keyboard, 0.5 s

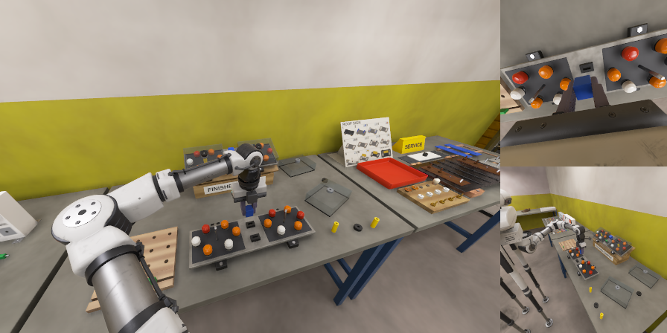R -6 459 429, -1 100 0, 96 1 29, 27. Base. Camera 581, 0 53 85, 100 0 0

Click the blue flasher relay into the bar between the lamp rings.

> d4 f23 w2 x8
